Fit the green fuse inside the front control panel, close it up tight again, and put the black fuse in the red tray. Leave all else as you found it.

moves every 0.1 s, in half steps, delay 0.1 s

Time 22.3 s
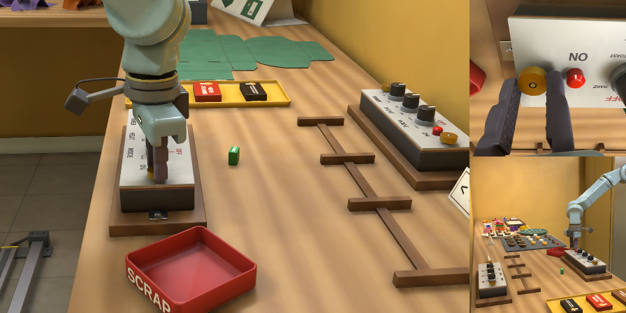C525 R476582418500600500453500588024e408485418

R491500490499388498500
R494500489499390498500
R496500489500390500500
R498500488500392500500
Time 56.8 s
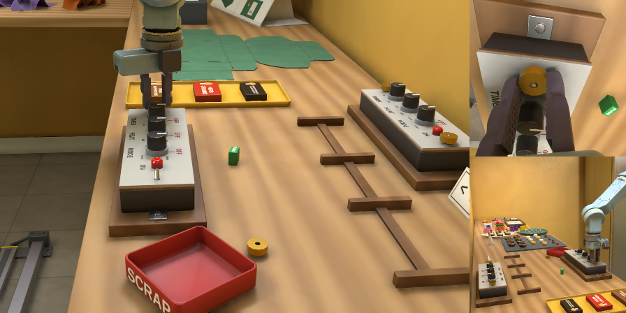C525 R471582479499600500582501557023e406487455

R490498509499382498500
R489498506499380498500e509496463
R489498504502380499500
R487498500502386499500
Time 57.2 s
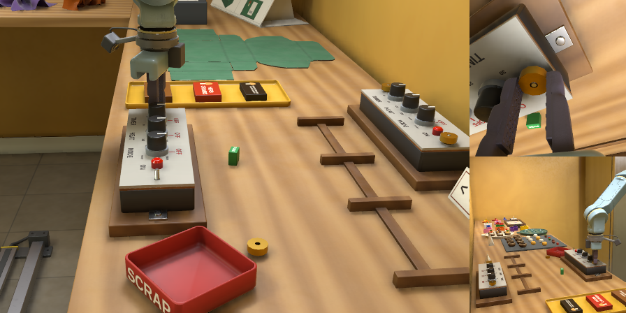C525 R469582480499600500507500600023e408487448

R489500497502388499500
R490500495502388499500
R489500493500386500500
R493500492500388500500
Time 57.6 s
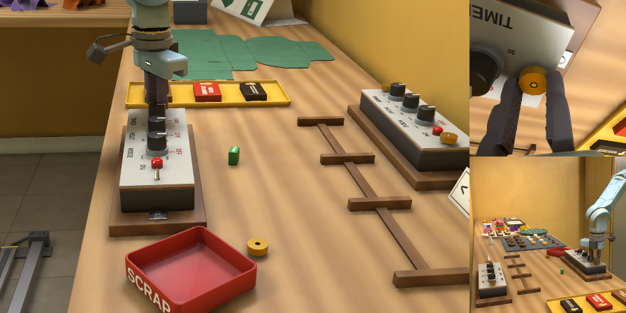C525 R467582479499600500429500570023e410486441

R494500489500388500500
R496500489500390500500
R499500490502392499500
R501500489502394499500
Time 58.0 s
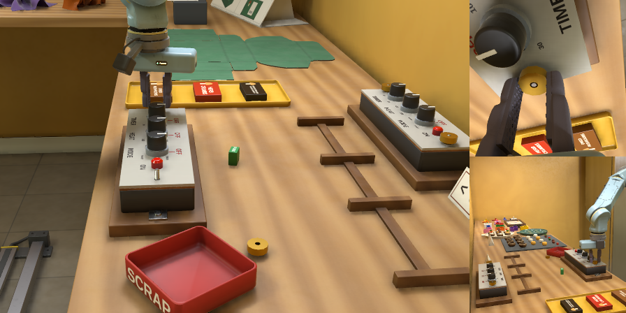C525 R466582477499600500400499494023e411487434

R503500491500392500500
R505500490500392500500
R508500491500392500500
R508500493500404500500
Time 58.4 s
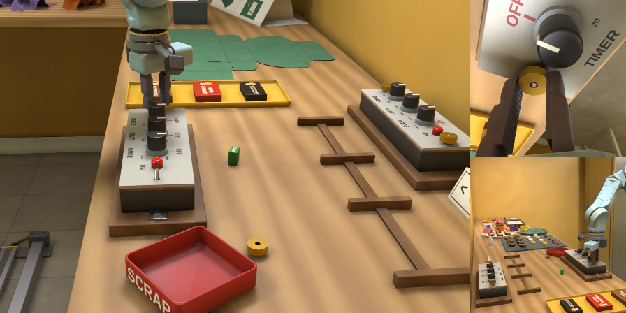C525 R467582475500600500436500423023e414489427

R505500496500442500500
R502500499500482500500
hold
hold
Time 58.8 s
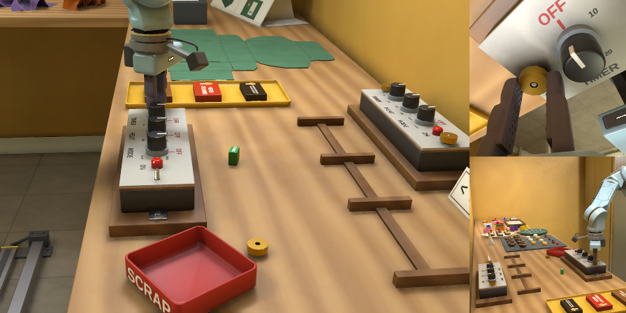C525 R468582475500600500467500406023e417491424

R499500496500500500510
R498498494500506500508
R493494498500546500500e490492501
R489490506500586500500
R489492510500602500500
